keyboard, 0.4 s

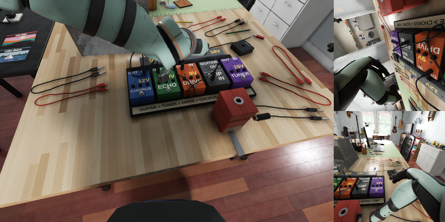R 363 204 257, -62 76 16, 25 0 97, 81, tips 13 -10 103, 18 89 104, 3 90 105. L 70 283 411, -15 52 84, -99 -9 -12, 14, tips 14 -21 91, 14 -58 92, 5 -36 62. Base. Head -1 44. Camera 473, 0 84 54, 100 0 0

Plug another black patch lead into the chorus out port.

L> a37 r13 w3 k4 q7 l8 z26 thumb -1 15 7 index -1 -15 8
